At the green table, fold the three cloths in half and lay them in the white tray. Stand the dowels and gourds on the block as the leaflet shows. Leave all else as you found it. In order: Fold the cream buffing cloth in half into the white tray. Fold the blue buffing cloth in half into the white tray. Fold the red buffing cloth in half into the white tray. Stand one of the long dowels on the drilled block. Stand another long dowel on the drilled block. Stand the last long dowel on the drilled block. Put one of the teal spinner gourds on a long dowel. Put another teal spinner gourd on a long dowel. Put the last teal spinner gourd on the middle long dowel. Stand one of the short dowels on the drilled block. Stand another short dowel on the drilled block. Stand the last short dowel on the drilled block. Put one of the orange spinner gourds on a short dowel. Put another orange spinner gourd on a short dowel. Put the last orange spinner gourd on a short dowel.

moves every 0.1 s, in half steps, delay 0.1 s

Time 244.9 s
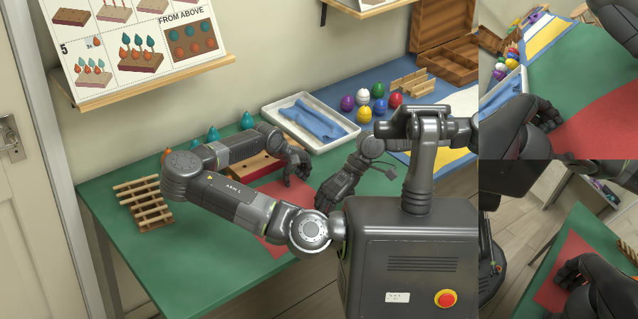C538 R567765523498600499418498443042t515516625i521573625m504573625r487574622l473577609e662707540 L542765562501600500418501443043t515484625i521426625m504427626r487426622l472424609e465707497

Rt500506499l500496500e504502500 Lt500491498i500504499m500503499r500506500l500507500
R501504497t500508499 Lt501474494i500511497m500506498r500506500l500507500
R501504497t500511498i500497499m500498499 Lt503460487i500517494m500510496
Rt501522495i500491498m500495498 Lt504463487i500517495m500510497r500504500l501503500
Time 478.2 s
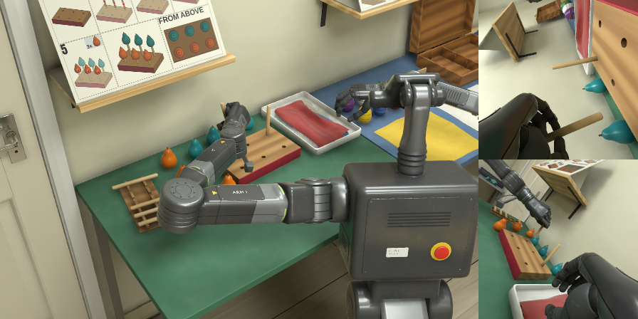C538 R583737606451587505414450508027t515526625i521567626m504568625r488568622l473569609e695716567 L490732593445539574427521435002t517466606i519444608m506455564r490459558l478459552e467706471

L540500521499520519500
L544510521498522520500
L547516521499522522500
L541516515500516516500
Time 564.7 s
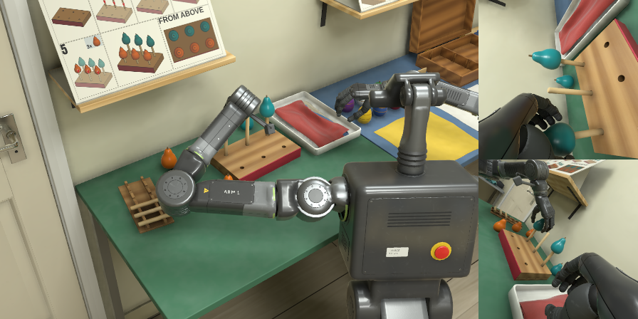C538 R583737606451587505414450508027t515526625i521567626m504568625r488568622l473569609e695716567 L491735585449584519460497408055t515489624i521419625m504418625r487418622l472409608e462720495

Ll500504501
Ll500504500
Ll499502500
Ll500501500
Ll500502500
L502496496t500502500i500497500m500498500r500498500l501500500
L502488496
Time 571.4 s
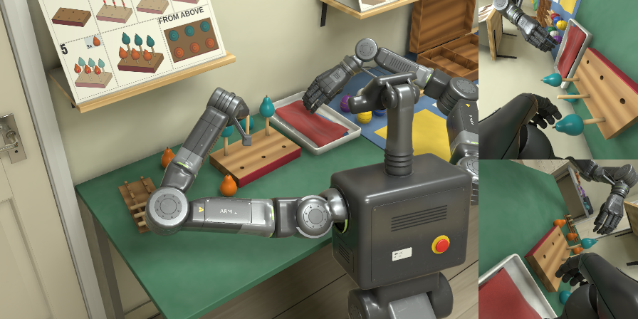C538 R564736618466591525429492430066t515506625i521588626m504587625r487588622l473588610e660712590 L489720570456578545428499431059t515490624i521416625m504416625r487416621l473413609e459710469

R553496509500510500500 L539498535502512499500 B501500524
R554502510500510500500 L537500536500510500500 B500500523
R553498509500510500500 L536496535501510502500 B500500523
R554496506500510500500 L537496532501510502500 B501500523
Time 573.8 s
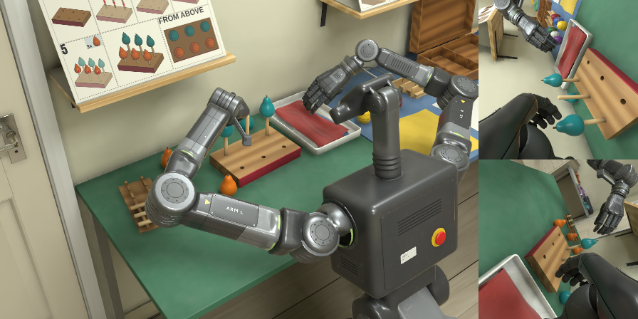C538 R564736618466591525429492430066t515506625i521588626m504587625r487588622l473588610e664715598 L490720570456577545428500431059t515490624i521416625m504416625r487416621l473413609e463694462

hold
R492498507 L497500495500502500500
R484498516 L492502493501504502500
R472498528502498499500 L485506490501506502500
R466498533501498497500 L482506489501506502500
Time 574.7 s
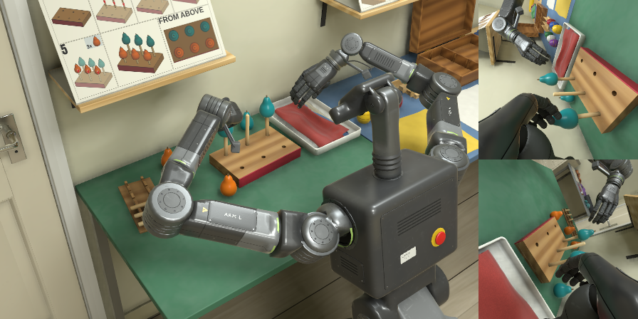C538 R554736628467591524430494429066t515506625i521588626m504587625r487588622l473588610e651714602 L485723567458576549423499436059t515490624i521416625m504416625r487416621l473413609e462698458

R457502529501498497500e439488507 L482508489501508502500
R456502528 L481508490501508502500
R454502524502498499500 L481508490501506502500
R455504521502498499500 L482510492501506502500
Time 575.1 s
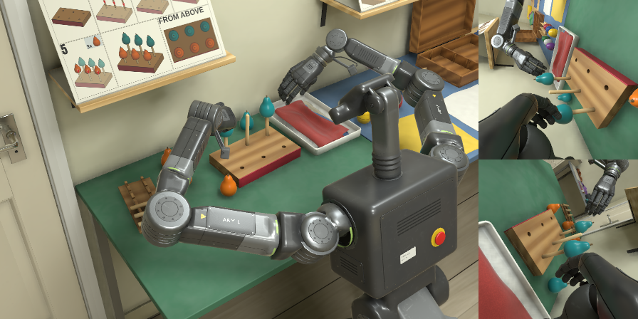C538 R544737634468592524431495428066t515506625i521588626m504587625r487588622l473588610e639713604 L481725566460576552420499440059t515490624i521416625m504416625r487416621l473413609e461701455

R454504520503498498500 L483510491501506502500
R450506517 L483510491501506502500
R449506511501498497500 L483510494500506500500
R450508506501496497500 L483510494500506500500
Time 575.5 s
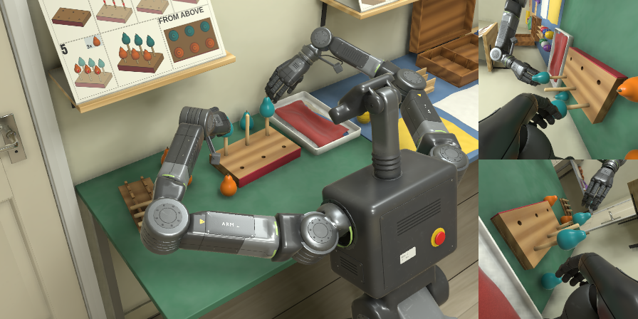C538 R534738638469592524432496427066t515506625i521588626m504587625r487588622l473588610e625712604 L477727564462575554417498444059t515490624i521416625m504416625r487416621l473413609e461704452

R449508499503496498500 L484510496501506502500
R450510494503498498500 L484512496
R451510487503498498500 L484510496501504502500
R453512483503496498500 L484510496501506502500
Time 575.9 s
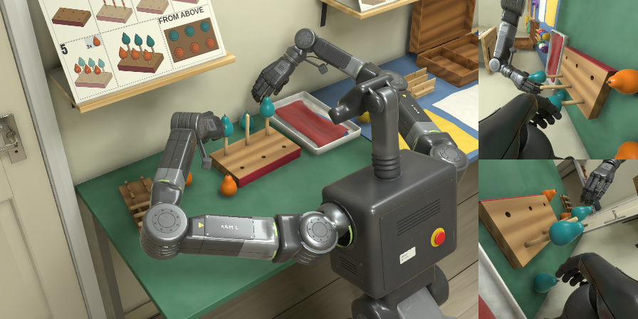C538 R523741638470592525434499425066t515506625i521588626m504587625r487588622l473588610e611712601 L473730564463574556415498447059t515490624i521416625m504416625r487416621l473413609e460706451

R454512480 L484510496501506502500
R454514480503498498500 L485512497501506502500e499502498
R456518479503496498500 L485512497e501500497
R461524481503496498500 L485512497501504502500
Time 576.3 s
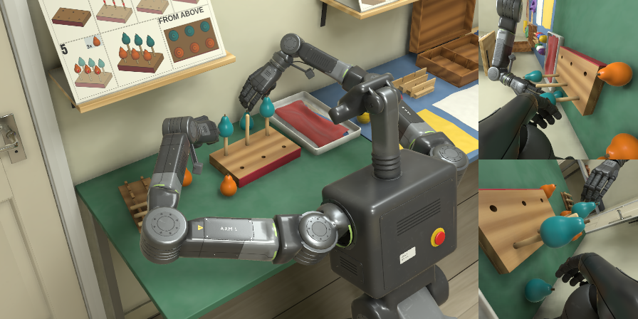C538 R513744635471592526436501424066t515506625i521588626m504587625r487588622l473588610e600712597 L469733563465574558413497451059t515490624i521416625m504416625r487416621l473413609e460708450

R474536487 L485514497500506500500
R484540493502498499500 L486512499500506500500
R495538496 L489508502e498496501
R501528497 L496504500501502502500e501492502
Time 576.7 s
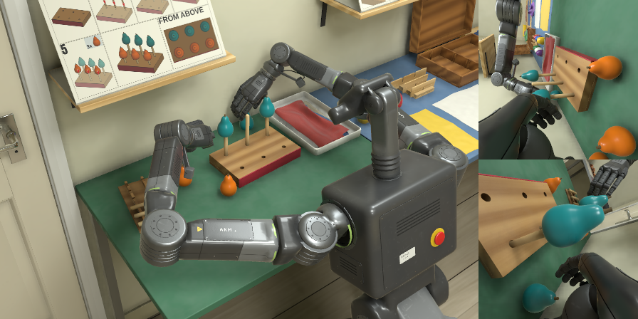C538 R507752633472592526437503422066t515506625i521588626m504587625r487588622l473588610e593715594 L465736563467573559411498454059t515490624i521416625m504416625r487416621l473413609e460709449

R503512498501500502500 L497500499e498494501
hold
L502498499
hold
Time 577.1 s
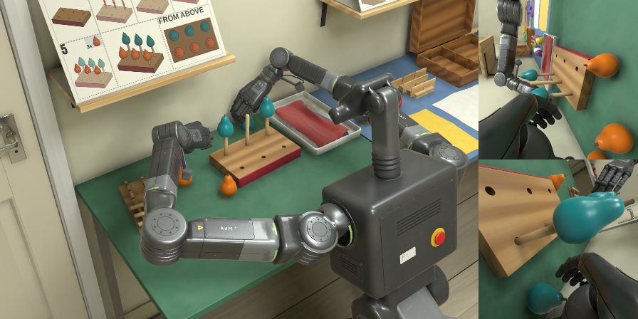C538 R507755633471592527437503422066t515506625i521588626m504587625r487588622l473588610e593717594 L464737563467573560411497454059t515490624i521416625m504416625r487416621l473413609e460708449

hold
hold
hold
R505496497
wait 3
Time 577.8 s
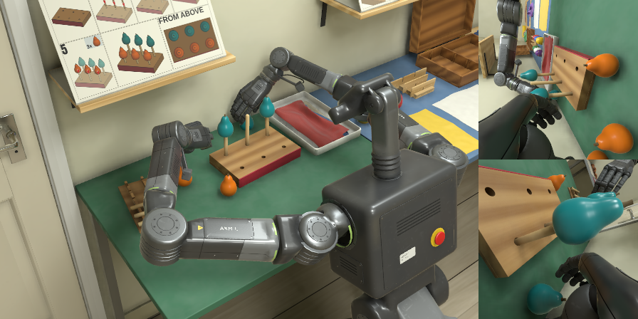C538 R507754633471592527437503422066t515506625i521588626m504587625r487588622l473588610e594717594 L465737563467573560411497454059t515490624i521416625m504416625r487416621l473413609e460708449

R503510498
R505522497e499506503
R506528499
R505524501
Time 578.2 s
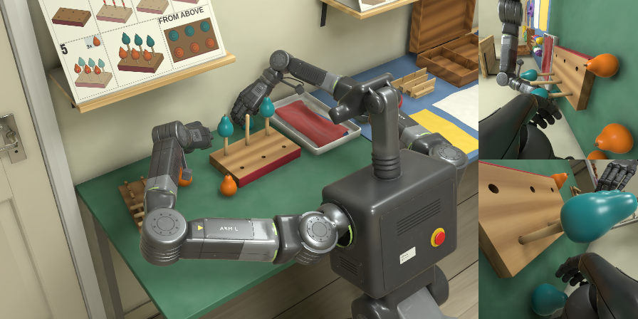C538 R507758633472592526437503422066t515506625i521588626m504587625r487588622l473588610e594718595 L465737563467573560411497454059t515490624i521416625m504416625r487416621l473413609e460708449

R503526498
R503524498
R503514498
R504504500
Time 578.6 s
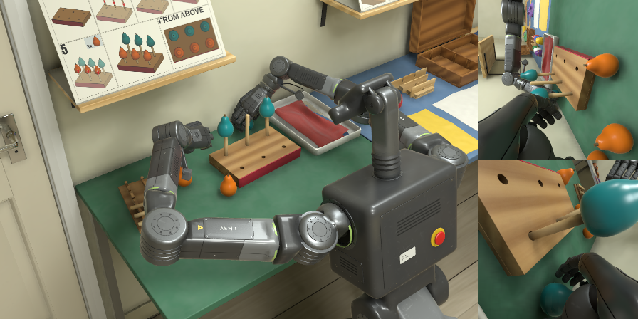C538 R507763633471592526437503422066t515506625i521588626m504587625r487588622l473588610e595720595 L465737563467573560411497454059t515490624i521416625m504416625r487416621l473413609e460708449

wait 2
Rt500503500i500496500m500495500r500496500l500498500
Rl500498500
Ri500496500m500495500r500496500l499499499
Rt500503500i500496500m500495500r500495500l499502499
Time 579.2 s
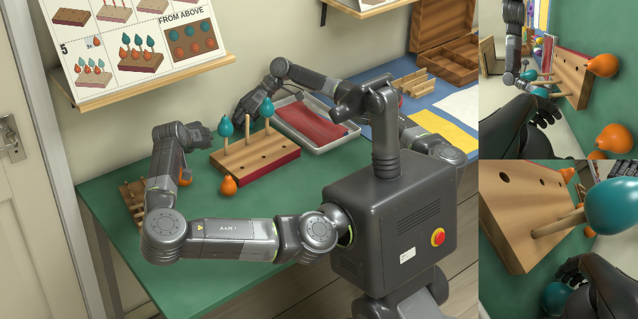C538 R507763633471592526437503422061t515508625i521585626m504584626r487585622l474584611e595721595 L465737563467573560411497454059t515490624i521416625m504416625r487416621l473413609e460708449

Ri500496500m500495500r500495500l499503498
Rt500503500i500495500m500495500r500495500l499504498
Rt500503500i500495500m500495500r500495500l499508498
Rt500504500i500495500m500494500r500495500
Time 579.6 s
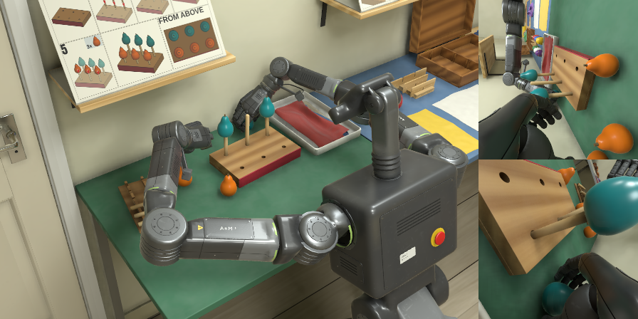C538 R507763633471592526437503422053t515511625i521580626m504578626r488580622l474582611e595721595 L465737563467573560411497454059t515490624i521416625m504416625r487416621l473413609e460708449

Ri500494500m500494500r500494500
Rt500504500i500494500m500494500r500494500
Rt500500499i500494500m500500499r500494500
Ri500494499r500494500
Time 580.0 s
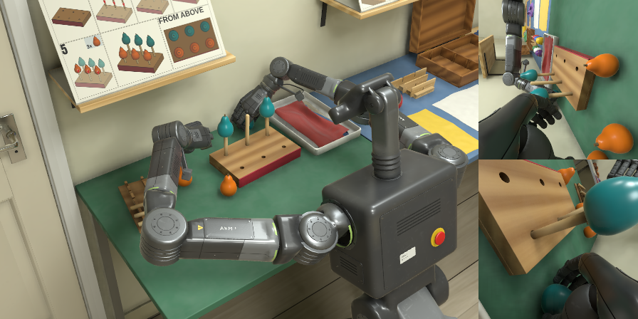C538 R507763633471592526437503422045t515513625i521573626m504573626r488573622l473590609e595721595 L465737563467573560411497454059t515490624i521416625m504416625r487416621l473413609e460708449

Ri500497500r500494500
Rt500506500m500497500
Rt500510500i500497500m500495500
Rt500513499i500495499r500497499
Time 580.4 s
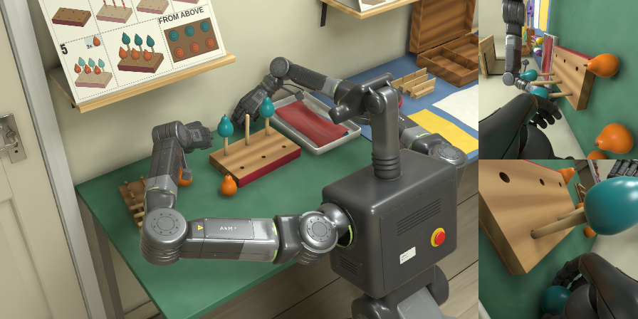C538 R507763633471592526437503422043t515513624i521569626m504573625r488567622l472590609e595721595 L465737563467573560411497454059t515490624i521416625m504416625r487416621l473413609e460708449

Rt500510499i500496499
Rt499507499i500497499
Ri500498499
Rt499508499
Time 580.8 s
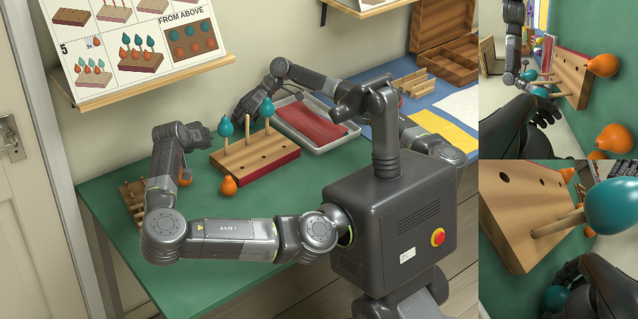C538 R507763633471592526437503422040t516515624i521568625m504572626r487566622l472590609e595721595 L465737563467573560411497454059t515490624i521416625m504416625r487416621l473413609e460708449

hold
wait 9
R503480498
R502460496
R498440489500506500500
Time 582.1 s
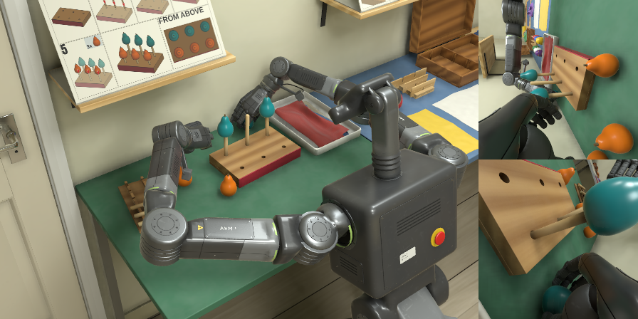C538 R507762633471592526437503422040t516515624i521568625m504572626r487566622l472590609e595720595 L465737563467573560411497454059t515490624i521416625m504416625r487416621l473413609e460708449

R494430482500512500500
R489428474500520500500
R487434466500526500500
R485444467500528500500e522462501
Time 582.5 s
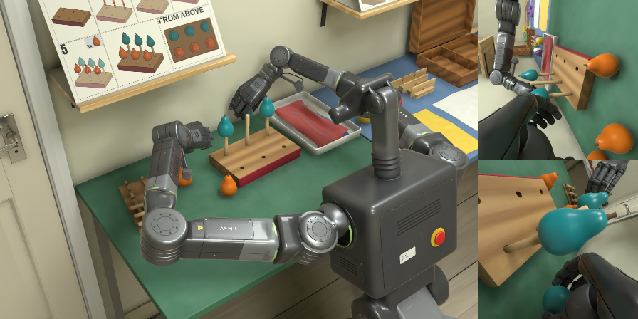C538 R506749630474592529431503427040t516515624i521568625m504572626r487566622l472590609e597714596 L465737563467573560411497454059t515490624i521416625m504416625r487416621l473413609e460708449

R489448474501530502500
R492452479500530500500
R494454482500532500500
R493458483498532501500t498508499m501496498r500498500
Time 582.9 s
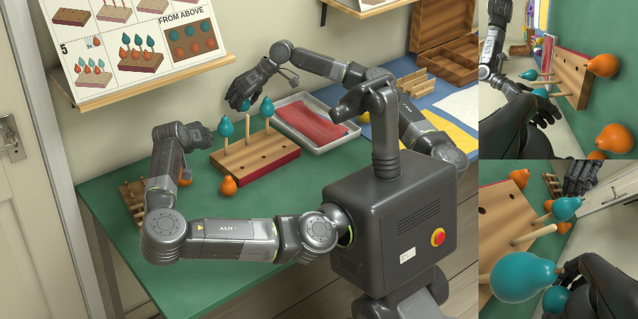C538 R503739625481592534418503443040t516515624i521568625m504572626r487566622l472590609e601706596 L465737563467573560411497454059t515490624i521416625m504416625r487416621l473413609e460708449

R493460483501532502500
R495462484501530502500
R497466483500530500500e496462486
R496470481500532500500e494460482
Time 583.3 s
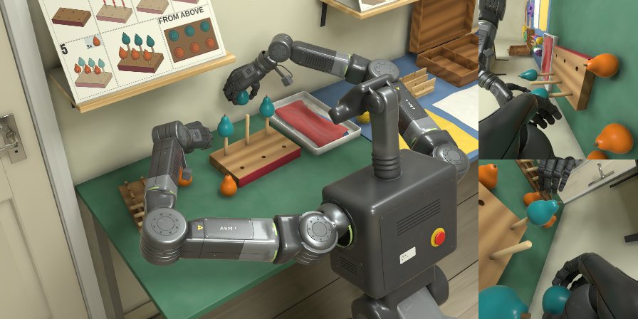C538 R501731622488592538407503463040t515515624i521568625m504572625r487566622l472590609e602699595 L465737563467573560411497454059t515490624i521416625m504416625r487416621l473413609e460708449

R495472480500532500500e493464481
R498474476500532500500e489468481
R501474474500532500500e490464478
R505478472500530500500
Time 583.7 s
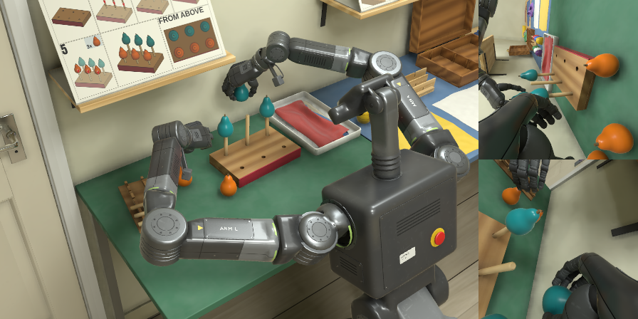C538 R501726618497592539401503485040t515515624i521568625m504572625r487566622l472590609e601690591 L465737563467573560411497454059t515490624i521416625m504416625r487416621l473413609e460708449

R506478471500530500500
R506478466500532500500t500509499m500495499r501499499
R510480464500532500500t500510499
R509484460500532500500t500511499r501498499
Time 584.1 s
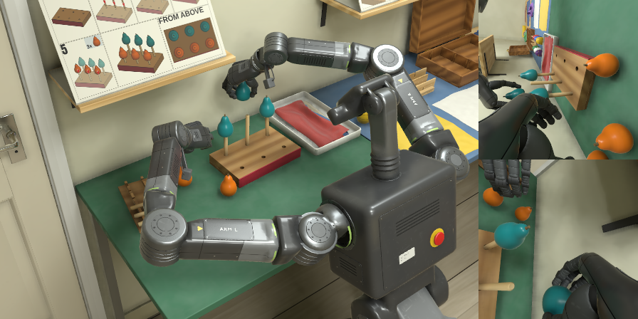C538 R501721612506592539400503508040t515515624i521568625m504572625r487566622l472590609e601683587 L465737563467573560411497454059t515490624i521416625m504416625r487416621l473413609e460708449

R508490458500532500500i499497500
R507498452500532500500e481468467
R508508449500530500500m500494498
R507512457500524500500i500497499
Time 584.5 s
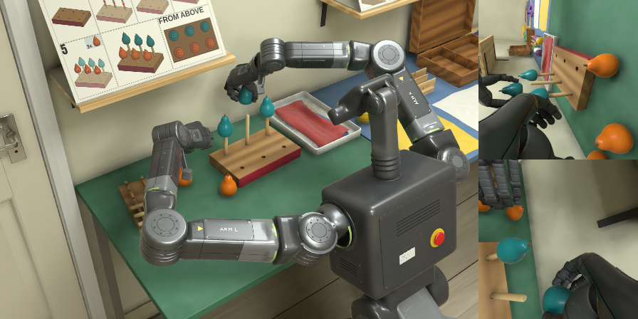C538 R503720603514592536405503530040t515515624i521568625m504572625r488566622l472590609e598676581 L465737563467573560411497454059t515490624i521416625m504416625r487416621l473413609e460708449

R507518468500516500500
R504510484500508500500
R503502494
hold
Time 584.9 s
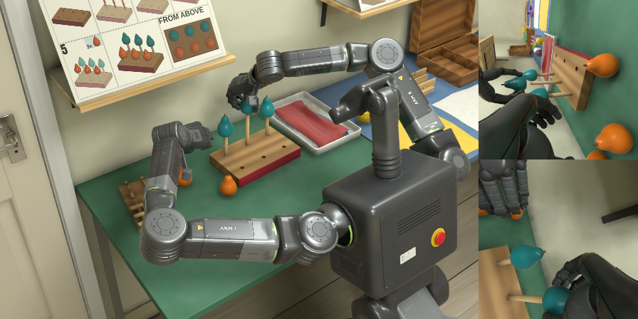C538 R504723596519592534409503542040t515515624i521568625m504572625r488566622l472590609e596673577 L464737563467573560411497454059t515490624i521416625m504416625r487416621l473413609e460707449

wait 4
R502498499
hold
hold
R503498501
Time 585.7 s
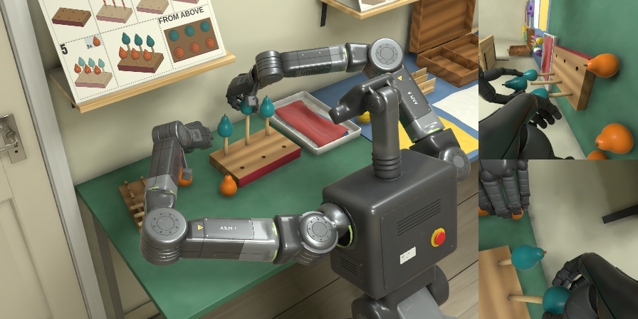C538 R504723596519592534409503542040t515515624i521568625m504572625r488566622l472590609e596673577 L465737563467573560411497454059t515490624i521416625m504416625r487416621l473413609e460707449

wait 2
R503500501501502502500
R504504500t501511499
R503506498501500502500
R504506500502500503500
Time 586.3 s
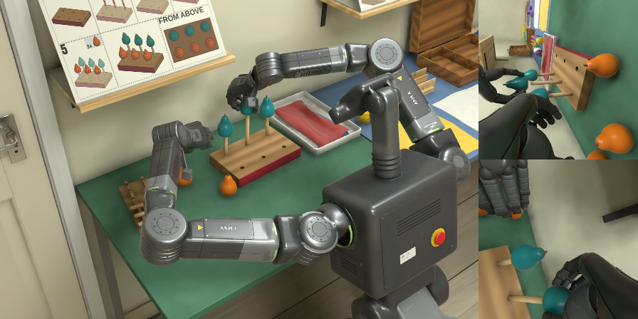C538 R504724596519592534410502542040t516515625i521568625m504572625r488566622l472590609e596674577 L465737563467573560411497454059t515490624i521416625m504416625r487416621l473413609e460707449

R503504501
R503504501
hold
R503500498t499511498
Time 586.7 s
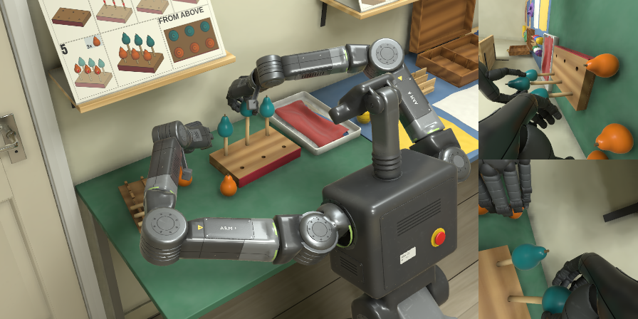C538 R504725596517592535409501542040t517515625i521568625m504572625r488566622l472590609e596674578 L465737563467573560411497454059t515490624i521416625m504416625r487416621l473413609e460707449

hold
hold
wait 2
R502500499
hold
